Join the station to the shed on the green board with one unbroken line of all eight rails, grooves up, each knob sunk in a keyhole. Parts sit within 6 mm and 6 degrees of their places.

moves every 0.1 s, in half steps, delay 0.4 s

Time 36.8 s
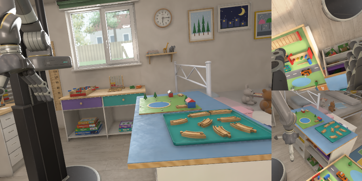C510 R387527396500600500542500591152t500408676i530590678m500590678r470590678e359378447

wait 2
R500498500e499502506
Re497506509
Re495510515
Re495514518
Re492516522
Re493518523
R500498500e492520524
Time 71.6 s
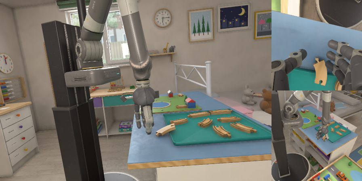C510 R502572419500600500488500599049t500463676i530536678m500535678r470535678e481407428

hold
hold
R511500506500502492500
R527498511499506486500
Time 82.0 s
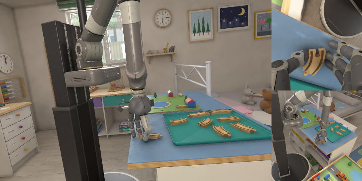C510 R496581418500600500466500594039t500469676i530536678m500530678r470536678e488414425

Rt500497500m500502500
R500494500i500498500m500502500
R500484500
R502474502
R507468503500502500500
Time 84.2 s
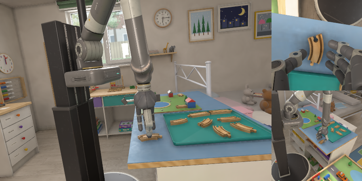C510 R502578420500600500494500600049t500463676i530536678m500535678r470536678e487411428

R500504500m500501500
hold
Rt500499500
Rt500504500i500496500m500497500r500496500
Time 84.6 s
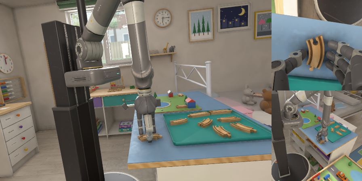C510 R502581420500600500494500600049t500463676i530536678m500535678r470536678e490414427

Rt500505500m500496500
Ri500496500r500496500
Rt500505500i500496500m500496500r500496500
Rt500505500i500496500m500496500r500496500
Rt500505500i500496500m500496500r500496500
Rt500505500i500496500m500496500r500496500
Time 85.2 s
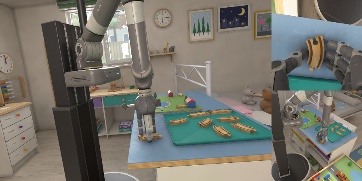C510 R502581419500600500494500600044t500465676i530533678m500532678r470533678e490414427

Rt500501500i500496500m500501500r500496500
Ri500496500r500496500
Ri500496500r500496500
Ri500496501r500501501
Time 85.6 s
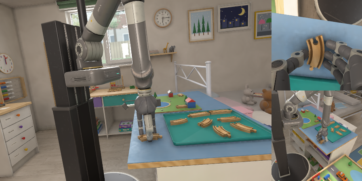C510 R502581419500600499494501600038t500468676i530529678m500529678r470528678e491414427

Ri500501500r500501500
Rt500505499i500499500m500499500r500499500
Rt500509498i500498499m500497500r500497499
Rt500511497i500496499m500495499r500495499
R498496500
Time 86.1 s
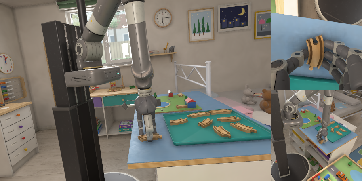C510 R502581420500600499494501600039t500467676i530525678m500530678r470525678e491414427

R500484500i500495499r500494499
R503466504
R506448509
R512430522500506500500e452444536
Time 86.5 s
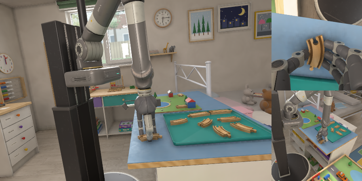C510 R502581420500600500494500600036t500470676i530525678m500529678r470525678e490414427

R523420536502512500500e451440554
R540430561502522500500e470452569
R555448585500530500500e496468576
R561472596500534502500e521484575
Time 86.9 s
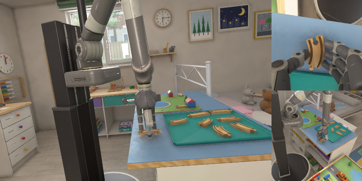C510 R503572421500600500495500600036t500470676i530525678m500528678r470525678e482405432

R560492598500536502500
R558502601502536500500
R560502602502534500500
R559500605500536500500
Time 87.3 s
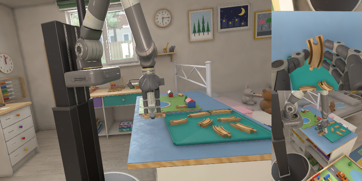C510 R513558436500600499514500599036t500470676i530525678m500528678r470525678e480397449

R560500609500536498500
R558500611502536498500
R556498611502538500500
R554500612502538500500
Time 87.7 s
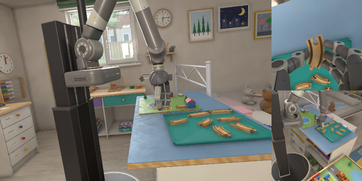C510 R526558459499600500540500591036t500470676i530525678m500528678r470525678e488399465

R553500614500538500500
R553500614500538500500
R552500612502538498500
R550500613502538498500
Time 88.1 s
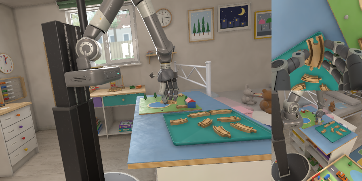C510 R539558484500600500565500576036t500470676i530525678m500528678r470525678e494402482

R550498613500538500500e505534580
R549498615500538500500
R549500615502540498500
R548500613502540498500
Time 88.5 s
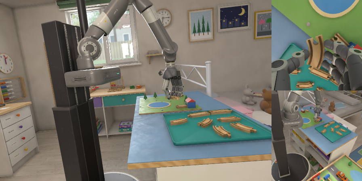C510 R551558509500600500585500553036t500470676i530525678m500528678r470525678e497409499

R549500615502540498500
R549500617500542498500
R547500615500542500500
R546500613502542498500
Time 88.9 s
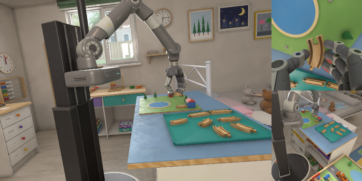C510 R562558535499600500597501525036t500470676i530525678m500528678r470525678e498418516

R548500613502542498500
R542510604502538498500
R536526591502534498500
R532538573502528498500
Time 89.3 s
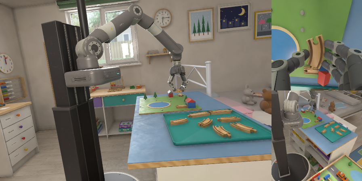C510 R572558561499600499600501492036t500470676i530525678m500528678r470525678e499434530

R522552551502516498500
R516560530502508498500
R509550513
R505532503
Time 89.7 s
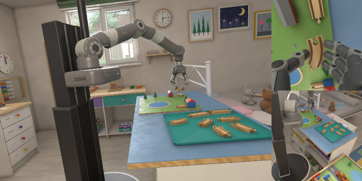C510 R581562583499600499593500464036t500470676i530525678m500528678r470525678e503456539

R504512499
R502502498502500500500
R502498498
hold
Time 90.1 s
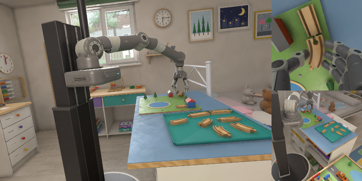C510 R583573589500600499591500459036t500470676i530525678m500528678r470525678e506470539

hold
hold
R500502498
R499504496
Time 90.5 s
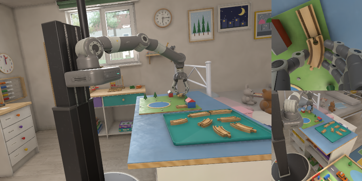C510 R584574589500600500591500459036t500470676i530525678m500528678r470525678e506469539

R499504496
R500504500
R500508500
R500512500
R500512500
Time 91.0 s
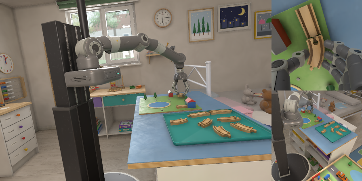C510 R584575588500600500591500459036t500470676i530525678m500528678r470525678e506469539

R500510500t500508498r500493498
R500508500
R500506500
hold
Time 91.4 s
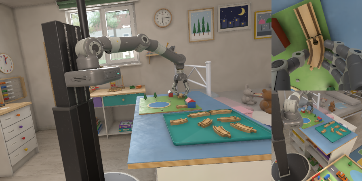C510 R584577588500600500591500459036t500470676i530525678m500528678r470525678e506471539

hold
hold
hold
R500500500t500506499i500496499r500495499
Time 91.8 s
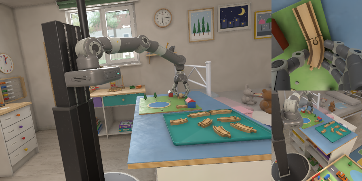C510 R584579588500600500591500459036t500469676i530525678m500528678r470525678e507473539

R500502500t500502500i500499500m500499500r500498500
Rt500499500i500501500m500501500r500501500
Rt500498500i500502500m500503500r500502500
Rt500497500i500504500m500504500r500504500
Rt500496500i500505500m500505500r500504500
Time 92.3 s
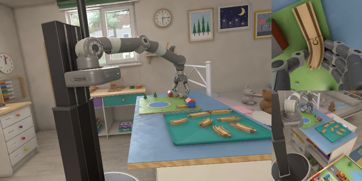C510 R584579589500600500591500459036t500469676i530525678m500528678r470525678e507473539

R500494500t500493500i500508500m500504500r500509500
R500484498t500493500m500503500
R501464494t500497500
R501446485t500501500
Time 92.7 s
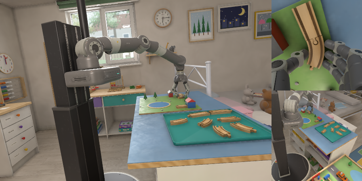C510 R584579589500600500591500459043t500466676i530529678m500532678r470528678e507473539

R506428466500504500500t500501500
R509422441500512500500t500501500
R513438410500520500500e492414477
R518462384498526502500e496432470
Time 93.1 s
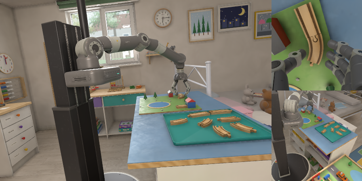C510 R584572587500600500591500459051t500461676i530535678m500535678r470536678e506466539

R520484374498528502500
R522496371500528500500
R520500372500530500500
R520500372498530500500
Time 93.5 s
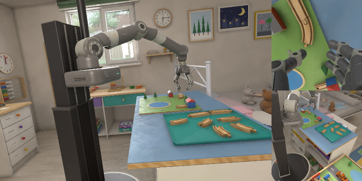C510 R587559568500600500584500446050t500462676i530535678m500535678r470536678e504447534

R520500372498528500500
R522500371500528500500
R522500372500530500500
R520500370498530500500
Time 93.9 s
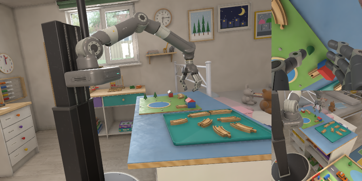C510 R592558540500600500570500429050t500462676i530535678m500535678r470536678e508439524

R520500372500528502500
R520500372500528500500
R522500372498530500500
R521500374500530500500
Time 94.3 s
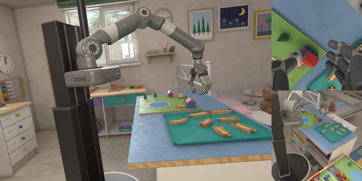C510 R596558511500600500552500415050t500462676i530535678m500535678r470536678e513436513

R520500372500528500500e524518446
R522500370500528500500
R521512374500528500500
R520524382500528498500
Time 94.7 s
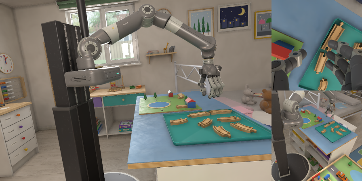C510 R601558482500600500532500405050t500462676i530535678m500535678r470536678e519438500

R514542412498520498500
R508552446498510498500
R505548475
R502532489
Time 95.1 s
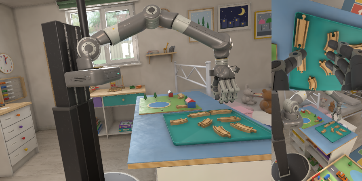C510 R606561455500600501510501401050t500462676i530535678m500535678r470536678e525445486

R500516498500500500500
hold
hold
hold
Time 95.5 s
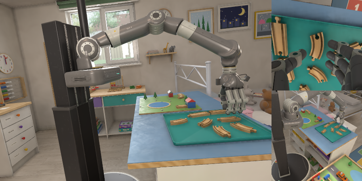C510 R607571446500600500505500400050t500462676i530535678m500535678r470536678e528453481

R502516500500502500500
R504532497500504500500
R502536498
R500530500
R500522500
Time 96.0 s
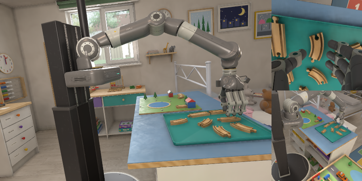C510 R607572446500600500505500400050t500462676i530535678m500535678r470536678e529455481

R500518500
R500512498
hold
hold
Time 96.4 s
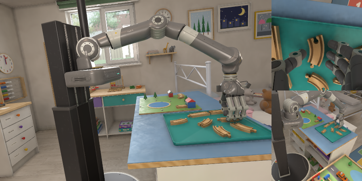C510 R607579446500600500504500400050t500462676i530535678m500535678r470536678e530459480

Rt500505500i500495500m500496500r500495500
R498504500
Rt500505500m500496500r500495500
Rt500506500i500496500m500496500r500495500
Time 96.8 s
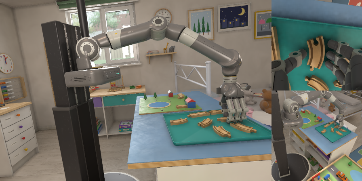C510 R607580446500600500503500400050t500462676i530535678m500535678r470536678e530460480

Ri500496500m500496500r500495500
Rt500506500i500496500m500496500r500495500
Rt500506500i500496500m500496500r500495500
Rt500501499i500496500m500501500r500495500
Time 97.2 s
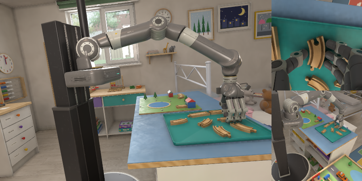C510 R607580447500600500504500400041t500466676i530530678m500531678r470530678e530460480

Ri500496500m500501500r500501500
Rt500504499i500500499m500499500r500499500
Rt500509498i500499499m500497499r500499499
Rt500512497i500498499m500495499r500496499
R500500498t500512497i500496499m500494499r500495499
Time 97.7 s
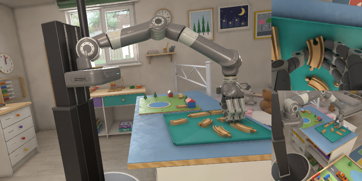C510 R607580446500600501504501400038t500467676i530525678m500529678r470525678e530460479

R500492498i500495499
R498474502
R497454507t500510497
R493436518
R488424535500498500500
R483426562500496500500
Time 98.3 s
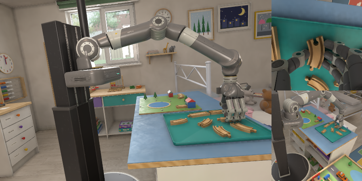C510 R607579446500600500503500400035t500470676i530526678m500529678r470526678e530458480

R472442589500494500500
R466464608500492502500e465452574
R464484619498490502500
R464498621498490502500
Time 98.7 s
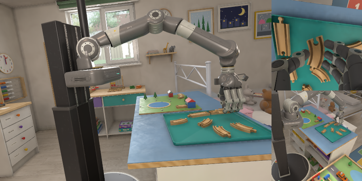C510 R606565452501600500505500400035t500470676i530526678m500529678r470526678e525445487

R464502621500492502500
R464500619500492500500
R462500621500490502500
R464498621500490502500
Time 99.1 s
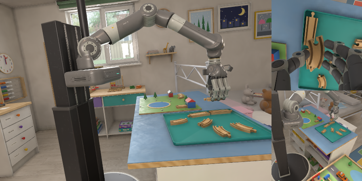C510 R598558476500600500511500401035t500470676i530526678m500529678r470526678e517436503

R464500619500490502500
R464500619502490500500
R462500621502492500500
R462500621500492500500
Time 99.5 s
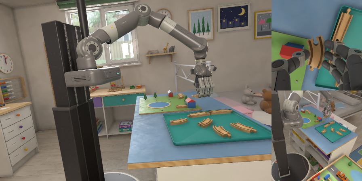C510 R590558503500600500518500402035t500470676i530526678m500529678r470526678e509432516

R464500619500490500500
R464500619500490500500
R464498619500490500500
R463512617502492502500e469528549
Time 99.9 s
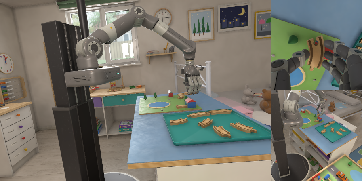C510 R582558530500600500525500403035t500470676i530526678m500529678r470526678e500432528

R466532610502492500500e477544549
R474550587500494500500e489550539
R484560554500496500500
R493558526
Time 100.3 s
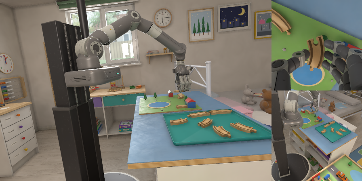C510 R574558557500600500532500405035t500470676i530526678m500529678r470526678e493436539

R498542509
R498522502
hold
Rt500509498m500493498r500494498
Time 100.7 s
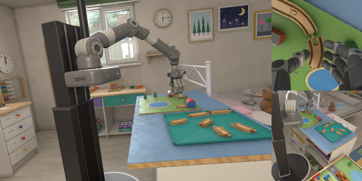C510 R569570574500600499536499407035t500470676i530526678m500529678r470526678e492447545

hold
R500500498
hold
hold
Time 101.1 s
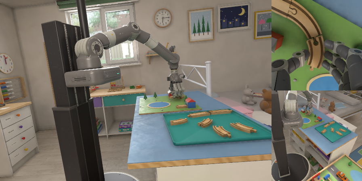C510 R568574575500600500535500406035t500470676i530526678m500529678r470526678e493449546

R502504500
R502508498500498500500
R500512498
R500512498
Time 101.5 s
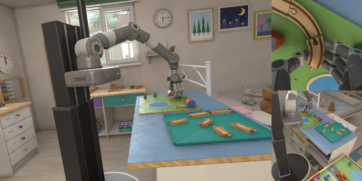C510 R568574574500600500535500406035t500470676i530525678m500528678r470525678e493449546

R500512500
R502510500
R502508500
R500504500
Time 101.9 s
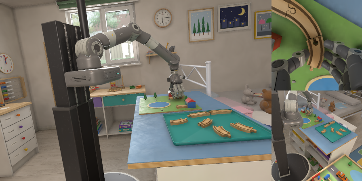C510 R568577574500600500536500407035t500470676i530525678m500528678r470525678e493450546

hold
R500500500
hold
hold
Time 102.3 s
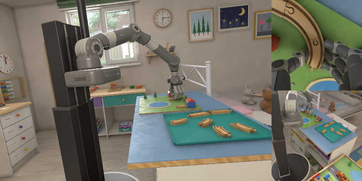C510 R569579574500600500536500407035t500470676i530525678m500528678r470525678e494452546

Rt500507498i500497499m500496499r500496499
R500502500t500503500i500499500m500499500r500499500
Rt500499500i500501500m500501500r500501500
Rt500498500i500502500m500502500r500502500
Rt500496500i500503500m500503500r500503500
R500500498t500495500i500504500m500504500r500504500
R500494498t500492500i500508500m500506500r500508500
R500486498t500493500m500504500
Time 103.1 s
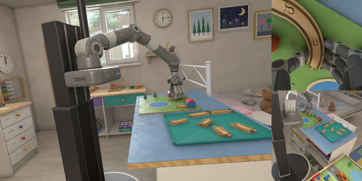C510 R569579574500600500536500407038t500469676i530527678m500530678r470527678e494452546

R499468496t500497500
R500452490
R503434471500502500500t500501500
R503424451500504500500
